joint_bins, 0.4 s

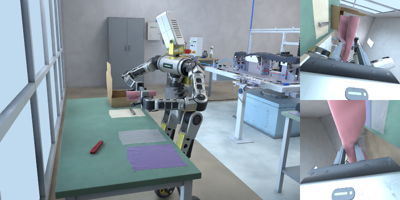R joints 50 49 -85 128 -71 -6 -145, 338 47 194, 27 96 0, 0 0 -100, 28. L joints 37 49 -45 91 149 -77 0, 392 115 194, -27 -96 0, 0 0 100, 46. Torso joints 455. Base. Camera 1180 1539 580, -50 -83 -25, -86 51 2

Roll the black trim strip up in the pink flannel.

128 128 128 128 128 128 128 49 133 131 128 128 121 125 126 107 128 128 128 128
